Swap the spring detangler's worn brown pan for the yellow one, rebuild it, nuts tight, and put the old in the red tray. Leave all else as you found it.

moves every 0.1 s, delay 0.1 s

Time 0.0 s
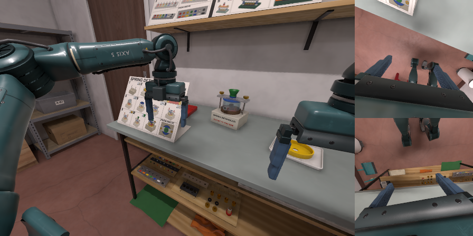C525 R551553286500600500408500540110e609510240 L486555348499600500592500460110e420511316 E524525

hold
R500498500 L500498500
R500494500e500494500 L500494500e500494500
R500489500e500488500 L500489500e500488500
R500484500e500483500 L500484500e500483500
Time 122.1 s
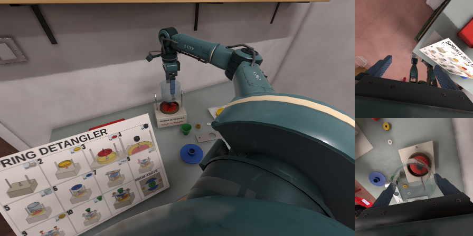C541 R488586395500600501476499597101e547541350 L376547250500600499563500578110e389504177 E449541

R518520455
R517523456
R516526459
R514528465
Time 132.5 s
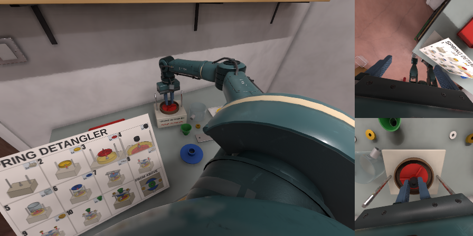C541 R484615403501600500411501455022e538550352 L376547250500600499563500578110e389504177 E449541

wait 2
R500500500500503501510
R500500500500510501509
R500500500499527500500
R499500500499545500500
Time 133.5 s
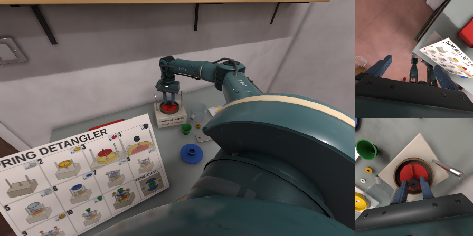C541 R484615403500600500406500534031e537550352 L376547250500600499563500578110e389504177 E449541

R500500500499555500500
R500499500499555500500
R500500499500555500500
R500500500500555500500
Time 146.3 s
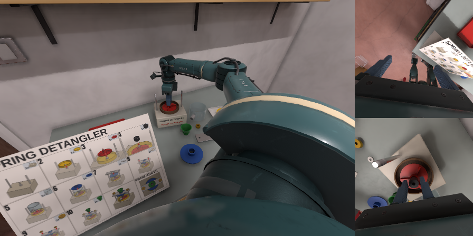C541 R484614403500600500524500597032e538550352 L376547250500600499563500578110e389504177 E449541

R501500500500555500500
R500500500500555500500
R500501500499555499500
R500500500499555499500
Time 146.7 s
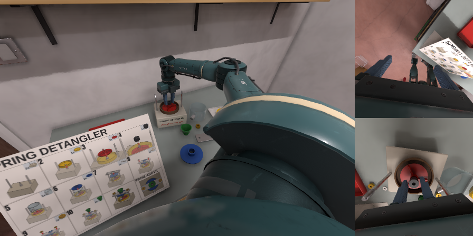C541 R484614403499600500588500548032e538550352 L376547250500600499563500578110e389504177 E449541

R500500500500555500500
R500500500500556500500
R500500500500556500500
R500500500499555500500
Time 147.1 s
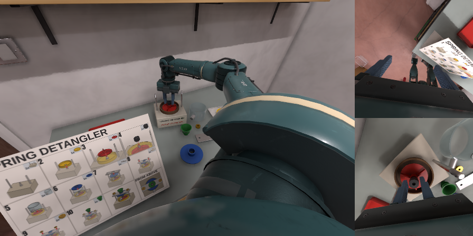C541 R484614403500600500594500466032e538550351 L376547250500600499563500578110e389504177 E449541

R500500500499555500500e500498500
R500500500499555499500
R500499500499555499500
R500500500500555500500
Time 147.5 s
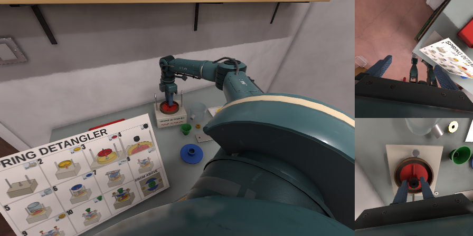C541 R484614403500600500538500407032e538550352 L376547249500600499563500578110e389504177 E449541

R500501500500551500486
R500500500500529500500
R500500500500502500500
R500499500500474500500
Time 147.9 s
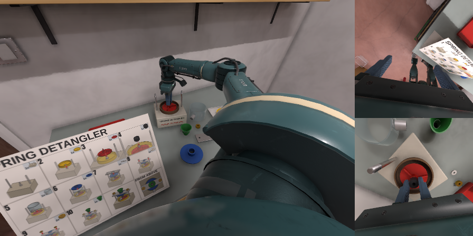C541 R484614403500600500472500404023e538550351 L376547250500600499563500578110e389504177 E449541

R500499500500454500500
R500499500500446500500
R500499500500445500500e499498500
R500499500501445501500
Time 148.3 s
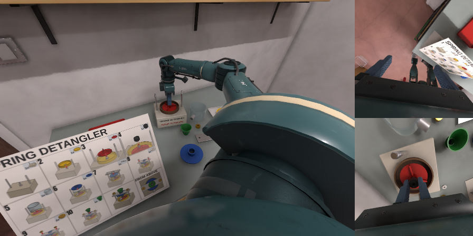C541 R484614403500600500529500404023e538550351 L376547250500600499563500578110e389504177 E449541

R500499500501445501500
R500499500501445500500
R500499501501445501500
R500499501501445501500
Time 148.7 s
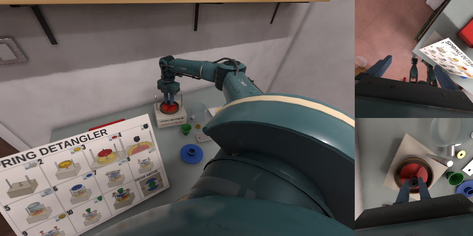C541 R484614403500600500590499457023e538550351 L376547250500600499563500578110e389504177 E449541

R500499501501445501500
R500499500501444501500e501497501
R500499500501444501500
R500499500500445501500
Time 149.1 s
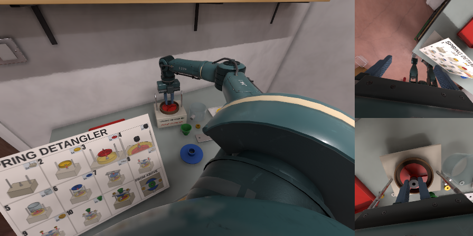C541 R484614403501600500592499538023e537550352 L376547249500600499563500578110e389504177 E449541

R500499500500445501500
R499499500500445501500
R499499500500445501500
R499499500500444501500
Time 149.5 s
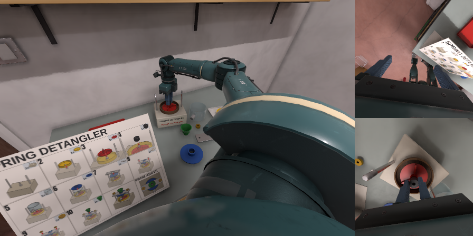C541 R484614403501600500534500594023e537550352 L376547250500600499563500578110e389504177 E449541

R500499500500444501500
R500499500500445501500
R499499500500445501500
R499499500500445501500e502496499
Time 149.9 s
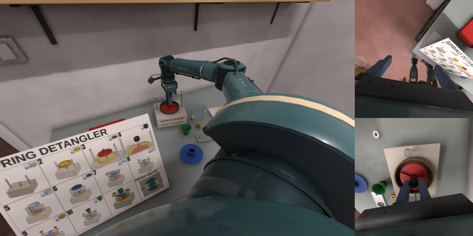C541 R484614403501600500452500588023e537550351 L376547250500600499563500578110e389504177 E449541

R499499500500445501500
R500499500500445501500
R500499500500444501500
R500499500500445501500
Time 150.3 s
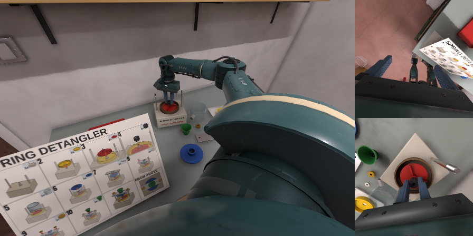C541 R484614403501600500403501524023e537549352 L376546249500600499563500578110e389504177 E449541

R500499500500449501500
R500499500500468501500
R500499500500488501500
hold
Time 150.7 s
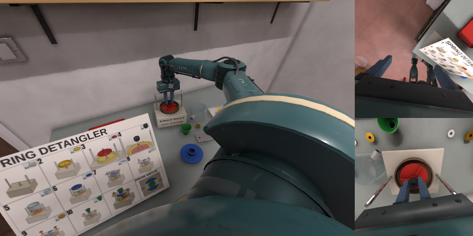C541 R484614403501600500410501456023e538549352 L376546250500600499563500578110e389504177 E449541

hold
hold
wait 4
R500498500500503501510
R500498500500510501509
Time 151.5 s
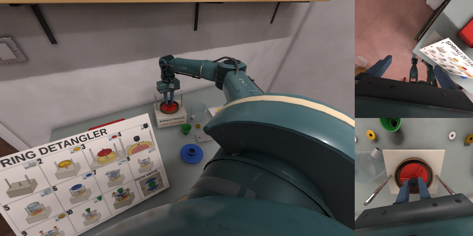C541 R484614403501600500411501455023e538549351 L376546250500600499563500578110e389504177 E449541

R500499500500527500500
R500501500499545500500
R500501500499554500500
R500500500499555500500
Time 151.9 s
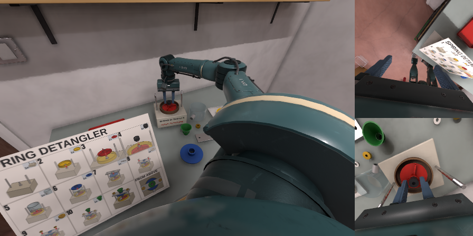C541 R484613403500600500400500503032e538549352 L376546250500600499563500578110e389504177 E449541

R500500499500555500500e500497501
R500500499500555500500
R500500500500555500500
R500500500499555500500
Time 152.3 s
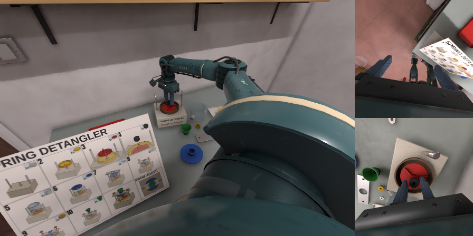C541 R484614403500600500435500576032e538549352 L376547250500600499563500578110e389504177 E449541

R500500500499556500500
R500500500500555500500
R500500500500555499500
R500500500499555500500
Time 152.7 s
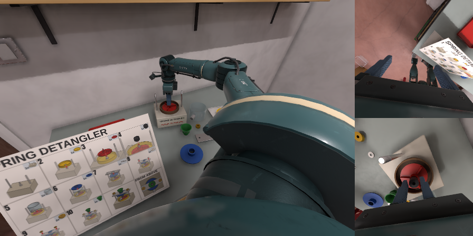C541 R484614403500600500513500599032e538550351 L376547250500600499563500578110e389504177 E449541

R499500500499555500500
R500500501500555500500e499497501
R500500500500555499500
R501500500500555500500
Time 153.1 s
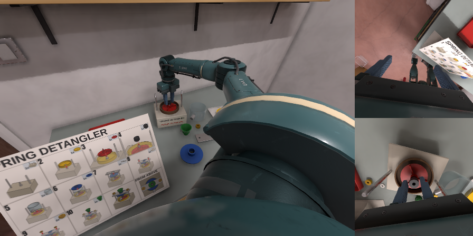C541 R484614403500600500583500557032e538550352 L376547250500600499563500578110e389504177 E449541

R500500500500555500500
R500500500499556500500
R500500500499555500500
R500500500499555500500
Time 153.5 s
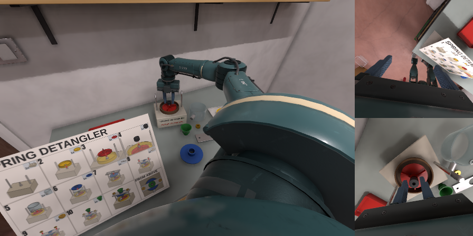C541 R484614403500600500597500476032e538550352 L376547250500600499563500578110e389504177 E449541

R500500500500555499500
R500500500500555499500
R500500500499555500500
R500500500499555500500e501497499
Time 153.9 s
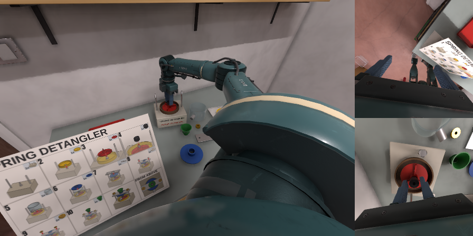C541 R484614403500600500548500412032e538550351 L376547250500600499563500578110e389504177 E449541

R500500500499555500500
R500499500500551500486
R500500500500529500500
R500500500500503500500
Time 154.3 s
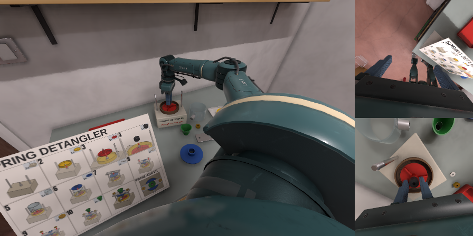C541 R484614403500600500474500403025e538550352 L376547250500600499563500578110e389504177 E449541

R500500500500477500500
R500500500500457500500
R500500500501450500500
R500500500501449500500
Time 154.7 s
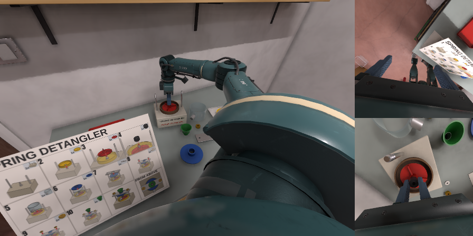C541 R484614403500600500515500401023e538550352 L376547250500600499563500578110e389504177 E449541

R500500500501449500500
R500500500501449500500
R500500500501449501500
R500500500501449501500
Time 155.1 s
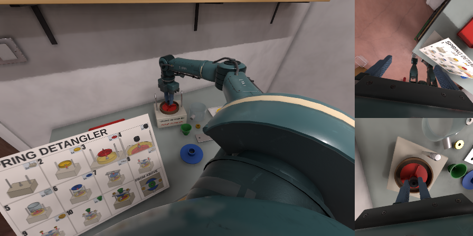C541 R484614403500600500580500440023e538550351 L376547250500600499563500578110e389504177 E449541

R500500500501449501500e501497501
R500500500501448501500
R500500500501449501500
R500500500500449501500
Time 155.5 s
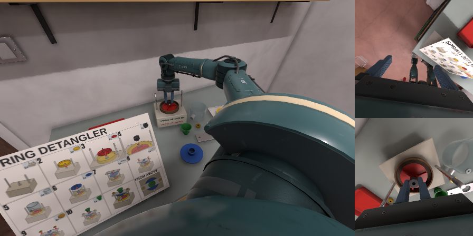C541 R484613403500600500599500513023e538549352 L376546250500600499563500578110e390504177 E449541

R500500500500449501500
R500500500501449501500
R500500500500449501500
R500500500500449501500
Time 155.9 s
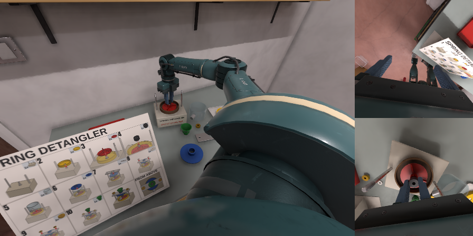C541 R484613403500600500562500579023e538549352 L376546250500600499563500578110e389504177 E449541

R500500500500449501500
R500500500500449501500
R500500500501449501500e500498501
R500500500501449501500
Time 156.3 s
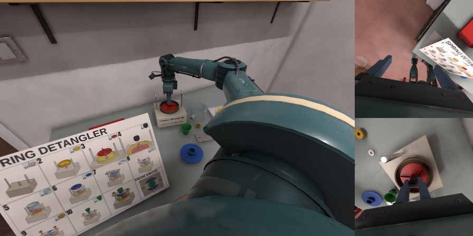C541 R484613403500600500490500599023e538549352 L376546250500600499563500578110e389504177 E449541

R500500500500449500500
R500500500501449500500
R500500500501448501500
R500500500500452500500
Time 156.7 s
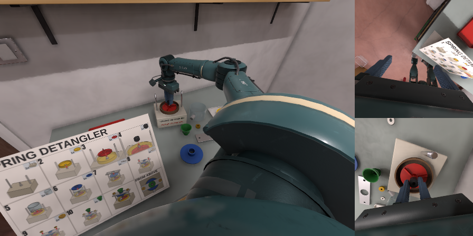C541 R484613403500600500423500564023e538550352 L376547250500600499563500578110e389504177 E449541

R500498500500471500500
R500497500500490500500
R500497500
hold
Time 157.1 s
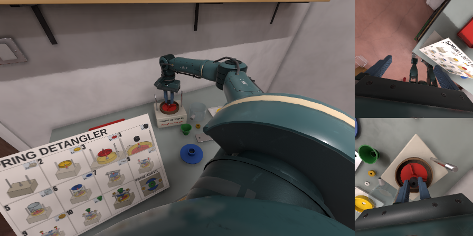C541 R485613403500600500405500532023e538550351 L376547250500600499563500578110e389504177 E449541

hold
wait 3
R500501500
hold
hold
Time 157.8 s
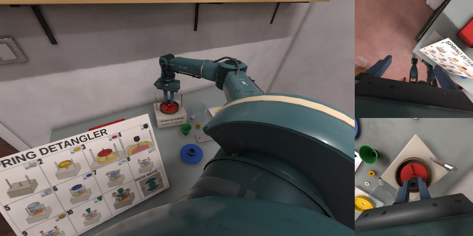C541 R484613403500600500405500532023e538550351 L376547250500600499563500578110e389504177 E449541

hold
R500488500
R500477498
R501477492500505500500
R503485484500512500500
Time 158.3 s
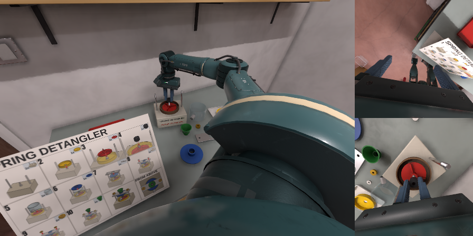C541 R484608403500600500405500532023e539548351 L376547250500600499563500578110e389504177 E449541

R506498475500525500500
R507510467499537500500e525497495
R507517461499542500500
R507519459499543500500
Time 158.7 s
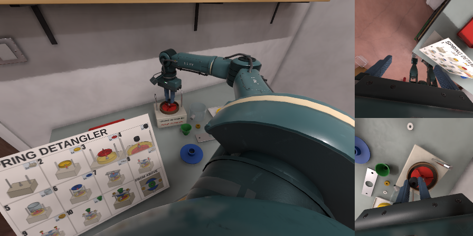C541 R486606392500600500423500563023e548546350 L376547250500600499563500578110e389504177 E449541

R508520458499543500500
R508520458499543500500
R508520457499543500500
R508520458500543500500
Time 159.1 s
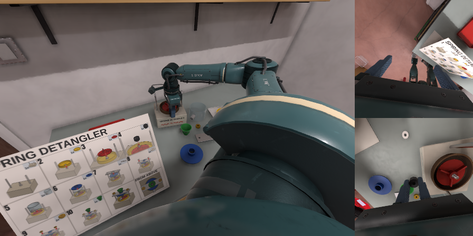C541 R490614374500600500477500597023e558547346 L376547250500600499563500578110e389504177 E449541

R507518464500543500500
R506519470499540500500
R505527474499529500500
R504535478500517500500
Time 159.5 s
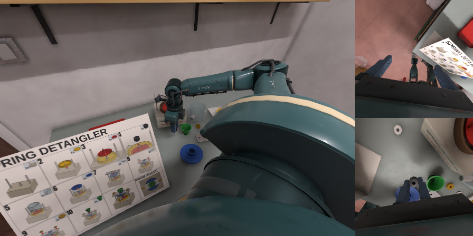C541 R493623358500600500539500592023e564548343 L376547250500600499563500578110e389504177 E449541

R502535487500507500500
R501530495
R500520499
R500511500
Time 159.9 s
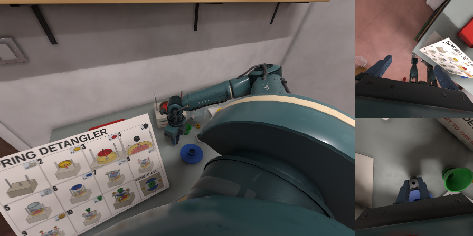C541 R494637351500600500552500585023e562551344 L376547250500600499563500578110e389504177 E449541

R500505501
hold
hold
R500501501
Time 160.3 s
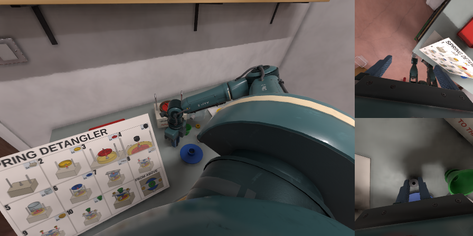C541 R494639351500600500552500585023e561552345 L376547250500600499563500578110e389504178 E449541

hold
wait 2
R500500500
hold
hold
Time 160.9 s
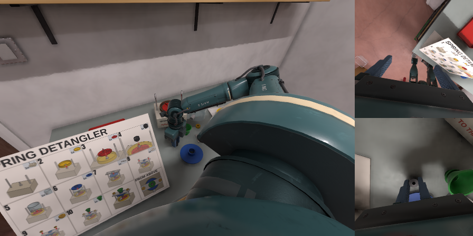C541 R494639351500600500552500585023e561552344 L376547250500600499563500578110e389504177 E449541

hold
R500500500500500500512
hold
hold
hold
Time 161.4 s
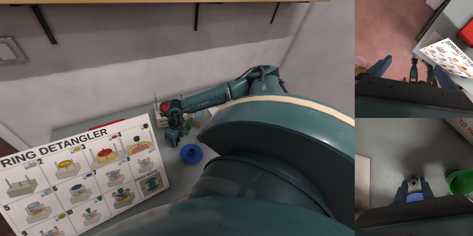C541 R494639351500600500552500585035e561552344 L376547250500600499563500578110e389504177 E449541

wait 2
R500488500
R500474501
R499462507
R498456515500498500500
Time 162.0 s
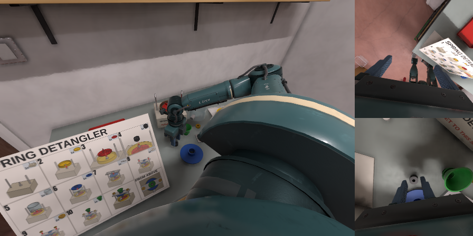C541 R494634351500600500552500585035e563550343 L376547250500600499563500578110e389504177 E449541

R495462529500489500500
R492472541499478500500
R490480548499475499500
R490483551500476500500
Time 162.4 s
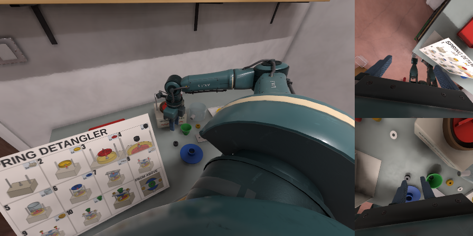C541 R492618363499600500537500593035e563548344 L376547250500600499563500578110e389504177 E449541

R491485552501477500500
R491485551501477500500
R490485551501477500500
R490487549501478500500
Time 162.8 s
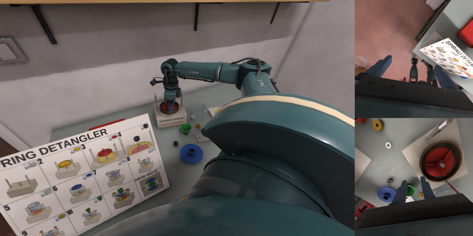C541 R488611386500600499502501600035e552549348 L376547250500600499563500578110e389504177 E449541

R493497538501483500500e470497507
R496507524501490500500e479499504
R498507512501495500500
hold
